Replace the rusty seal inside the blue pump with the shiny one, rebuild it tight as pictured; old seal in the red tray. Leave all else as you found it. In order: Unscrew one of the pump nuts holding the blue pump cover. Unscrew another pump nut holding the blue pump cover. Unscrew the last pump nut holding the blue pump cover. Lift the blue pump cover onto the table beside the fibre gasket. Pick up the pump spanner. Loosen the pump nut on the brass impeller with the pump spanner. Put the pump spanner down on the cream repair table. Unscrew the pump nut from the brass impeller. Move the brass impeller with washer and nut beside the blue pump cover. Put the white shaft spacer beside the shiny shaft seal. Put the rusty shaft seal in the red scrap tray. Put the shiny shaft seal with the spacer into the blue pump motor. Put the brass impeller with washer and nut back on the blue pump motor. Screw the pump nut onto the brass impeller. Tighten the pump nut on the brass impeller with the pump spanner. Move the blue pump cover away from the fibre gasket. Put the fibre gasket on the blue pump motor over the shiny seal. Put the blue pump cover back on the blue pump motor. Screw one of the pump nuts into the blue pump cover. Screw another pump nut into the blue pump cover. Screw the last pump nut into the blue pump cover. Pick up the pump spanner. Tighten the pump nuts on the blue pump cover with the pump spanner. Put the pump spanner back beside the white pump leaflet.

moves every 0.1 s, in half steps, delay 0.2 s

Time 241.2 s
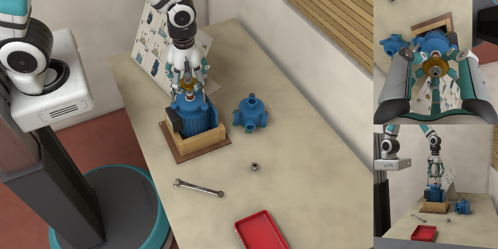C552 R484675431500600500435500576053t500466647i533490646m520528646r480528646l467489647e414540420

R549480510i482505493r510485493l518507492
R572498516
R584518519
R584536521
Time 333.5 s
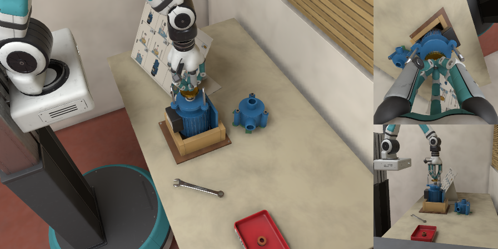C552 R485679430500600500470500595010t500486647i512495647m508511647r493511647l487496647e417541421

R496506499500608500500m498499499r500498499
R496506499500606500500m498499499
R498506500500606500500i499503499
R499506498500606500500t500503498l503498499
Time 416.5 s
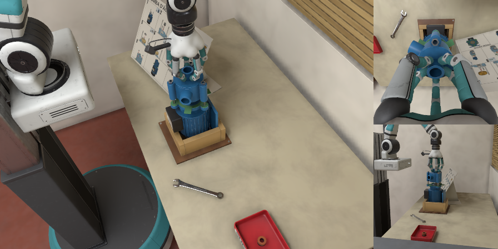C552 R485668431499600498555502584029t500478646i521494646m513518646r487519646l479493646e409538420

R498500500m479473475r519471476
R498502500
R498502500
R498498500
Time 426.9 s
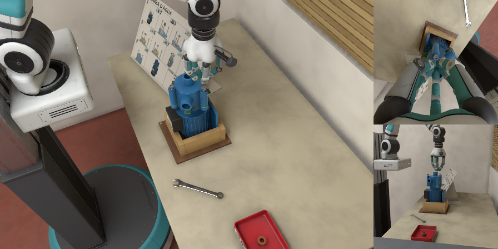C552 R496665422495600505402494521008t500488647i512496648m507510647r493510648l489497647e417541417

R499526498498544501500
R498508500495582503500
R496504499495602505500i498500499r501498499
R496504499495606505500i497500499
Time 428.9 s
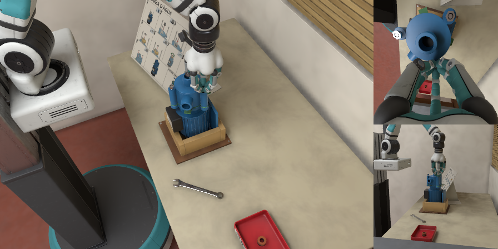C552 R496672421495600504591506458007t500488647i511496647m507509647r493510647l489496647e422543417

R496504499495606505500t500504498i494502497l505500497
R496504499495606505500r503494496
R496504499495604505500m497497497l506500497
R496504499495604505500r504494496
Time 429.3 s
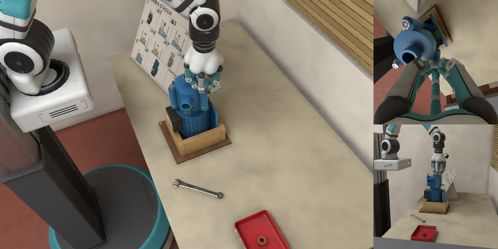C552 R496673421495600504534505406007t500488647i511496647m507509647r493510647l489496647e422543417

R496504499495606505500
R496504499495606505500i494503497
R496504499495606505500
R496504499495606505500t500504498l505501498
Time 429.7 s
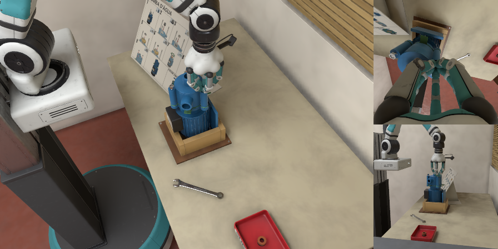C552 R496673421495600504459502409006t500489647i511496647m507509646r493509646l490496647e422543417

R496504499495606505500
R496504499495596505500t500505498i493502497m496497498
R496504499497558503500l503501499
Rm498499500l501501499
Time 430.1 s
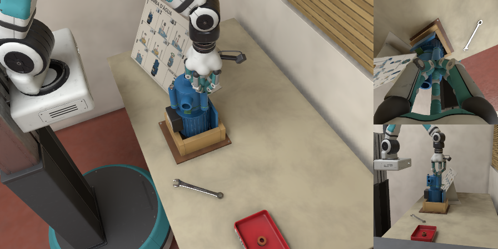C552 R496673421495600504407497464006t500489647i511497647m507509646r494509646l490496647e422543417

Rt500504498m499499500l500501500
Rr503494497l500501499
R496502499l500501500
R496496499
R496488499500492500500
R496490499502454499500t500502499i497501498m499499499r501499499
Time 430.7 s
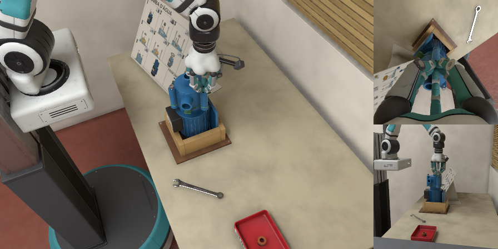C552 R496672421495600504402496479006t500489647i511497647m507510647r494508646l489496647e422543417

R496494499505414495500t500499500i500500499r500501501
R498498500505398495500i500499500r499502501
R499498498505396495500
R499498498505396495500
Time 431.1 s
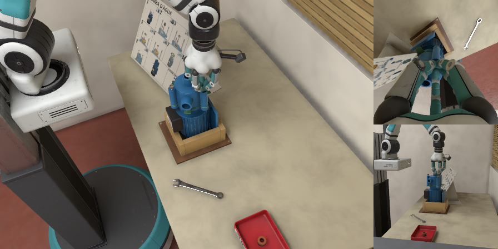C552 R496671421495600504414498449006t500489647i511497647m507511648r494507646l487496648e421543417

R498498500505396495500l502501499
R498498500505396495500
R499498498507396496500
R499498498507396498500
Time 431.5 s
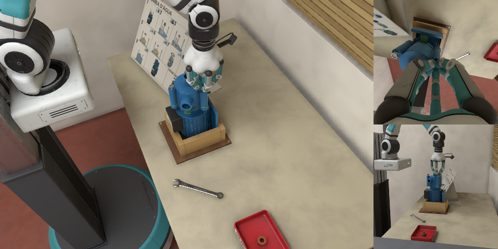C552 R496671421495600504474503403008t500488647i511496647m508511648r493509647l487496648e421543417

R498500500505396495500
R498500500505396495500
R499498498505396495500
R499498498505396495500
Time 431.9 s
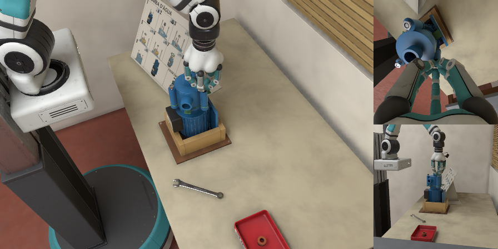C552 R496671421495600504550506413008t500488647i511496647m508511648r493509647l487496648e421543417

R498498500505396495500
R498498500505396495500
R498498500505396495500
R499498498505396495500
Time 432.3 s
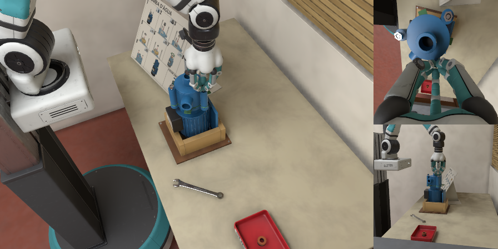C552 R496671421495600504596506473008t500488647i511496647m508511648r493509647l487496648e421543417

R499498498505394497500
R499500498505394497500
R498500500507396496500
R498498500507396496500
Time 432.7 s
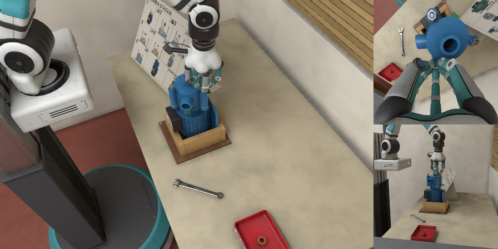C552 R496671421495600504587503549008t500488647i511496647m508511648r493509647l487496648e421543417

R498498500505396495500
R498498500505396495500
R497498497505396495500
R499498498505396495500
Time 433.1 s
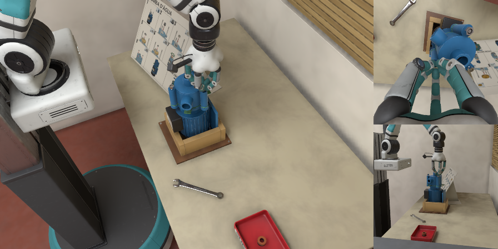C552 R496671422494600504528497596008t500488647i511496647m508511648r493509647l487496648e421543417

R499498498505396495500
R498498500505396495500
R498498500505396495500
R498500500507396496500
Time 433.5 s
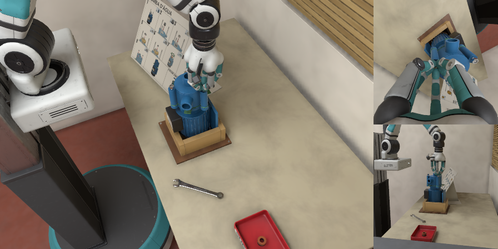C552 R496671421494600504452494588008t500488647i511496647m508511648r493509647l487496648e421543417

R499500498505408495500
R497498497503448497500
hold
R498498500500498500500
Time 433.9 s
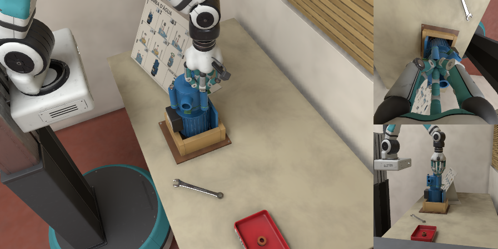C552 R496671421495600504405493532008t500488647i511496647m508511648r493509647l487496648e421543417

hold
R499502498
R499508498
R499514498500514500500
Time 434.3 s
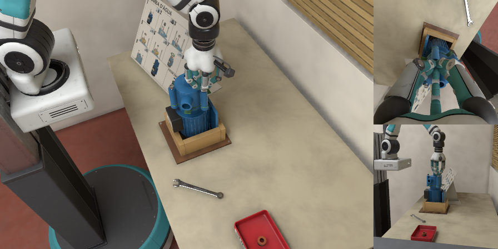C552 R496671422495600504403494525008t500488647i511496647m508511648r493509647l487496648e421543417

R498510500498552501500
R496504499497588503500m499498499
R496504499495602505500l503501499
R496504499495606505500m498498499
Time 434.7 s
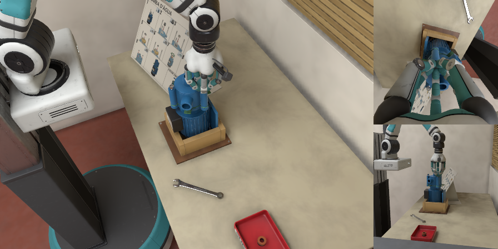C552 R496673421495600504409494540008t500488647i511496647m508510647r493509647l487496648e422543417

R496504499495606505500t500502499m498497499l504501498
R496504499495606505500i498501499
R496504499495606505500
R496504499495606505500m497497498r501498499l504501497
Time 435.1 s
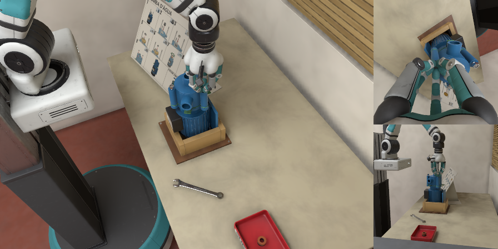C552 R496673421495600504462494592008t500488647i511496647m508510647r493510647l488496648e422543417

R496504499495606505500t500503499l505501497
R496504499495606505500
R496504499497606505500i497501499
R496504499497606505500l505502498
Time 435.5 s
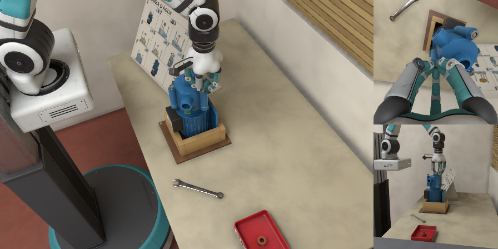C552 R496673421495600504538498592007t500488647i511496647m507509647r494509647l488496647e422543417

R496504499494606507500i497501498m497497497l506502497
R496504499494606507500m496497497
R496504499495606505500t500503499
R496504499495606505500r500497500
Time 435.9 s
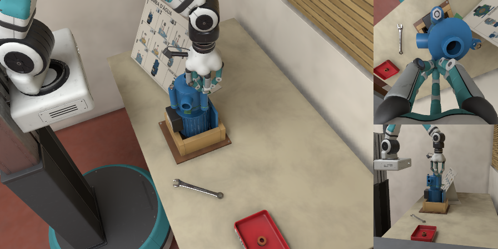C552 R496673421495600504592503539007t500488647i511496647m508509647r494510647l488497647e422543417

R496504499495606505500i496501499l506502497
R496504499495606505500t500503498m495496497
R496504499495606505500i497501499r500497499l507502497
R496506499495606505500l503501498
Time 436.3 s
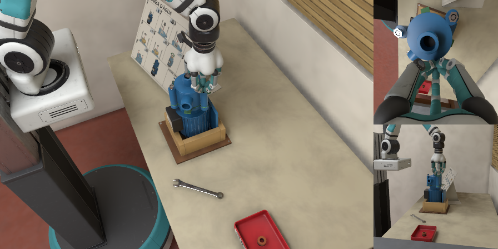C552 R496673421495600504593506463007t500489647i511497647m507509647r493509647l489497647e422543417

R496506499495606505500l502501499
R496504499495606505500t500504498r501497498
R496504499495606505500l502501499
R496506499495606505500m495496497
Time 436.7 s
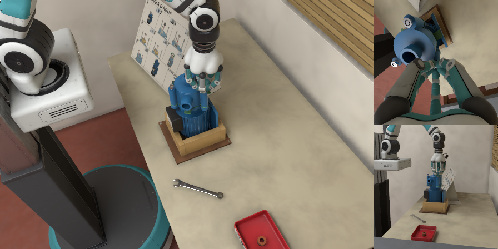C552 R496673421495600504539506408007t500489647i511497647m507509647r493509647l488497647e422543417

R496506499495606505500r501496498l502501499
R496504499497606505500r502496498
R494504499495606505500i497500498
R496506499495606505500i497500498
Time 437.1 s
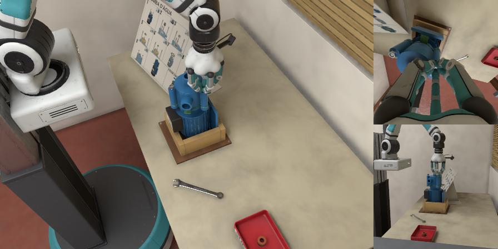C552 R496673421495600504463502407006t500489646i511497647m507509646r493510647l488497647e422543417

R496506501495606505500m495497498
R496504499497590505500
R496504499497550503500r503496498
Rr502498499
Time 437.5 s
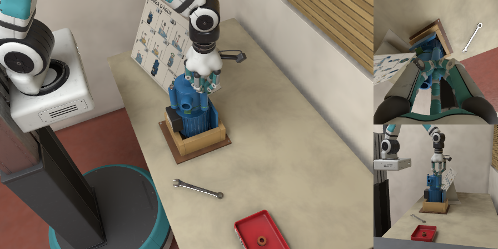C552 R496673421495600504408497460006t500489646i511497646m506509646r493509647l488497647e422543417

Rt500503499i499500500r502499499
hold
R496502501r501499499
R496494501
R496490499502484500500t500501498i500500499m497498497r500500499l500500499
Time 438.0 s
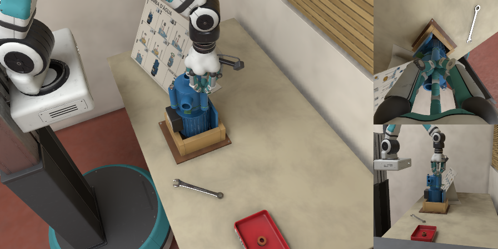C552 R496673421495600504402496481006t500489647i511497647m506509647r492510647l488497647e422543417

R496492499505444497500t500500499m500500499
R498496500505410495500t500498500m502501500
R499498498505396495500m502501501
R499498498505394495500t500498500l501500500
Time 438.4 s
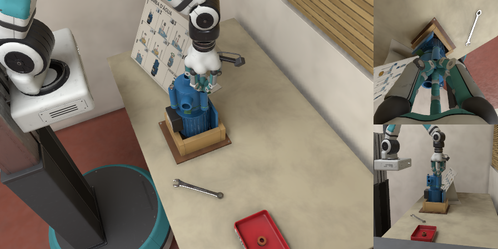C552 R496672422495600505407497463007t500489646i512496647m505509646r491510647l487497647e421543417

R499498498505394495500t500499500i499500500m501501500
R498500500505394495500
R498500500507392496500
R498498500507392496500
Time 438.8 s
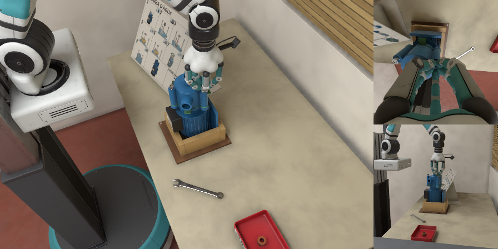C552 R496671421495600504460502408009t500487646i513496647m507510647r492511647l487496647e421543417

R499498498505394495500t500501500
R499500498505394495500
R498500500505394495500
R498498500505394495500
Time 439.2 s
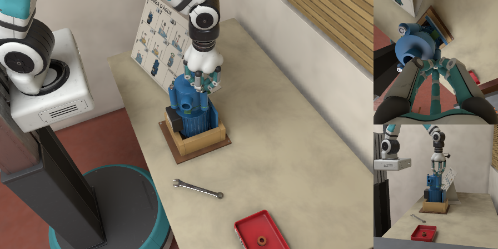C552 R496671421495600504538506408010t500487646i512496647m507510646r492511647l488496647e421543417

R498498500505394495500
R497500497507394496500
R499500498507394496500
R499498498505394495500
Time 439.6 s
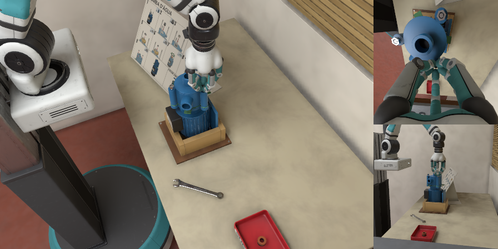C552 R496672422495600504592506462009t500488647i512496647m507510646r492511647l488496647e421543417

R498498500505394495500
R498498500505394495500
R498500500505394495500
R499500498505394495500
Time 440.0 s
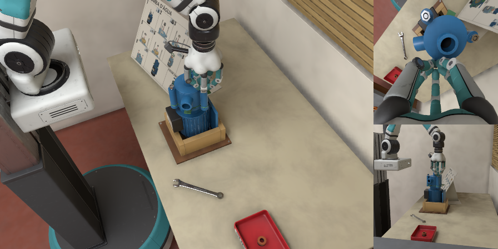C552 R496672421495600505592503540009t500488647i512496647m507510646r492511647l488496647e422543417

R499498498505392495500
R498498500505392495500
R498498500505394495500
R496500499505394495500
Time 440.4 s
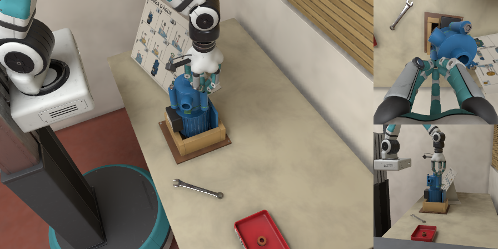C552 R496672421494600504536498593009t500488647i512496647m507510646r492511647l488496647e422543417

R499500498505394495500
R499498498505394495500
R498498500507394496500
R496498499507394496500
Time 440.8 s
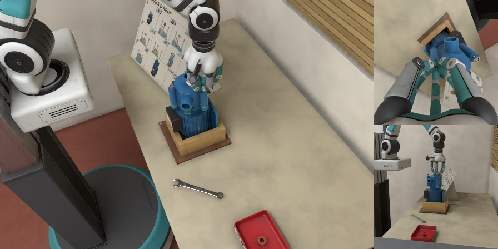C552 R496672422495600504459494591009t500488647i512496647m507510646r492511647l488496647e422543417

R499500498505398495500
R499498498503434497500
R498498500502474499500
hold
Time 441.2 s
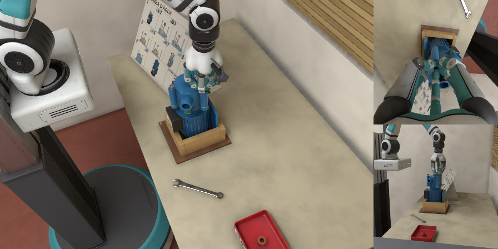C552 R496672421494600504407493535009t500488647i512496647m507510646r492511647l488496647e422543417

hold
R499508498
R499514498500508500500
R498512500498544501500
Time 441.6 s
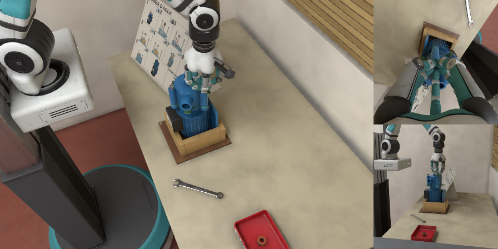C552 R496672422494600505403493524009t500488647i512496647m507510646r492511647l488496647e422543417

R496508499495582503500
R496506499495602505500
R496502499495606505500m499499500l502500499
R496502499495606505500
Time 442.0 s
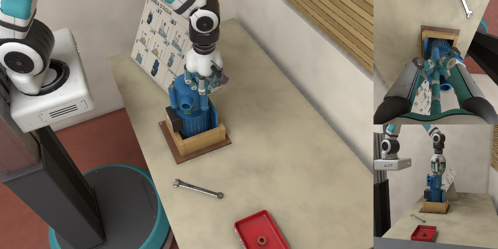C552 R496674421495600504415493552011t500487647i513496647m508511647r492511647l487496647e423543417

R496502499495606505500i498501499m498499500r501498500
R496502499495606505500r501498499l503500498
R498502500495606505500m497500499r502497499
R498502500495606505500t500502499i498502498
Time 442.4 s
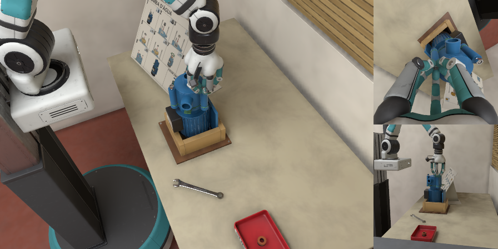C552 R496674421495600504477495597011t500487647i513495647m509510647r492512647l487496647e423543417

R496502499495606505500
R496502499495606505500m496499499r502497498
R496502499495604505500i498503499m496499499r502496498l504500499
R496502499495604505500
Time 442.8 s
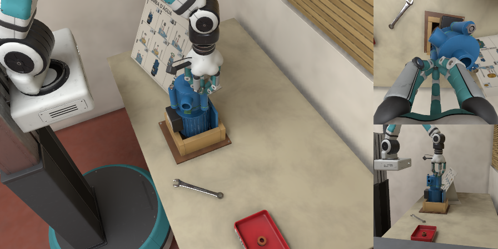C552 R496674422495600504552499585011t500487647i513495647m509510647r492512647l487496647e423543417

R496500499495606505500i498503499r502496498
R496502499495606505500t500503499m496498498l504500498
R496502499495606505500l504501498
R496502499495604505500m496497498r503495498
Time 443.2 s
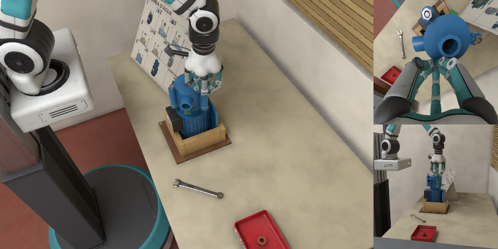C552 R496674421495600504597504524011t500487647i513496647m508511647r492511647l487496647e423543417

R498502500495604505500r503495498l504501498
R496502499495606505500m495497498r503495497
R496502499495606505500i497503498m495497497
R496502499495604505500l504501497
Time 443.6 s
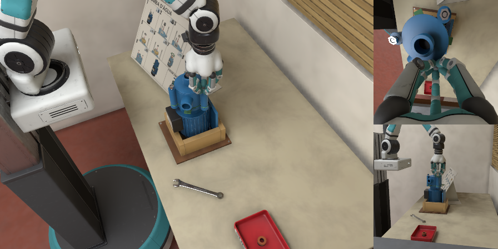C552 R496674422495600504586506449011t500487647i513496647m508511647r492511648l488496647e423544417

R496502499495604505500t500503498m495497497r503495496
R496502499495604505500i496503498
R497502497495604505500i496502498m495496497r504495496
R497502497495606505500
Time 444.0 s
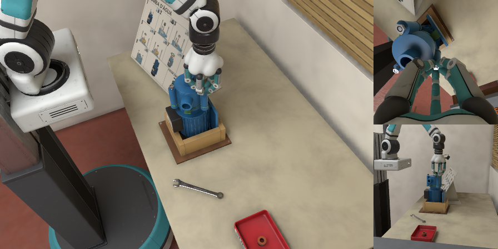C552 R496674422495600504525505403010t500488647i513496647m508512647r492511647l488496646e423544417

R496502499495606505500m494495497r504494497
R496502499495604505500i496503498l505500498
R496502499495604505500
R496502499495606505500i496504498m494495496
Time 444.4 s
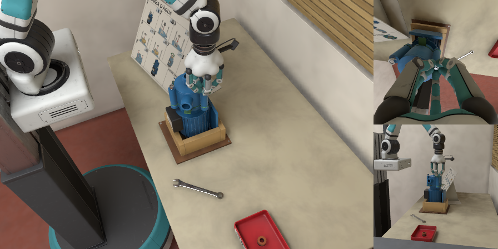C552 R496674421494600504449501414010t500487647i512495647m508511647r492511646l488496646e423544417

R496502499495596505500i496504498r504494497l505501498
R496502499495558503500
hold
R498502500500502500500
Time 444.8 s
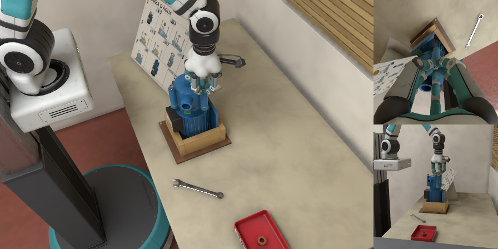C552 R496674421495600505404496472010t500487647i512495647m508511647r492510647l488495647e423544417

Rt500504498i495505498m494495496l505502498
hold
R498498500i495505497
R496490499m494495495l506502497
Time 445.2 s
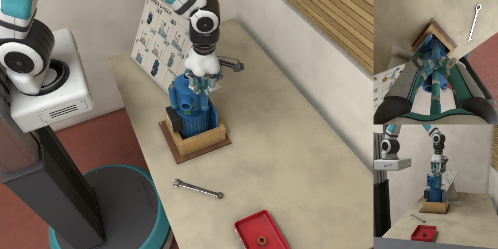C552 R496674421494600504402495481010t500487647i512495647m508511647r492510647l488495647e423544417

R496486499502480499500t500505498r505495496
R496488499503440497500r505495496
R498496500505408495500t500502500m499499500r502499499l502501499
R500498500505396495500t500499500i500499500m502500501r500501500l499500500
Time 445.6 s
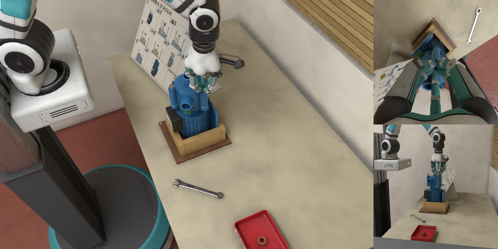C552 R496672421495600504405496470005t500489646i511498646m505509645r493508646l489496646e422543417

R499498498505396495500t500499500m502501501r500501500
R499498498505396495500t500499500i500498500r500501500
R498498500505396495500i500499500
R498500500505394495500
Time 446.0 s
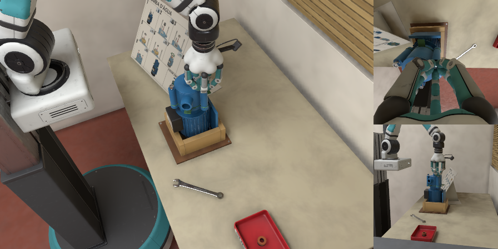C552 R496672421495600504452501412009t500488647i512497647m507510646r492510647l488496647e422543417

R499500498507394498500
R499498498507396498500
R499498498505396495500
R498498500506396493500
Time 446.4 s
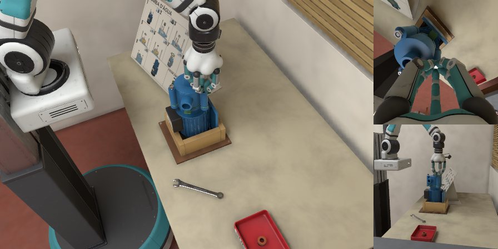C552 R496672421494600504528506404009t500487647i512496647m507511646r492510647l488496647e422543417

R498498500505396495500
R498498500505396495500
R498498500505396495500
R499498498505396495500
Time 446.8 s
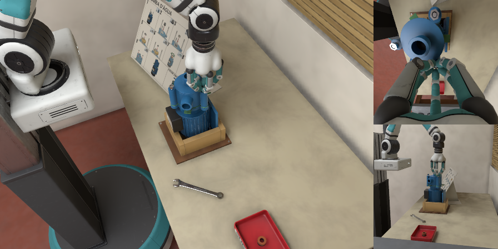C552 R496672422495600504587506452009t500487647i512496647m507511646r492510647l488496647e422543417

R499500498505394497500
R499500498505394497500
R498498500507396496500
R498498500507396496500
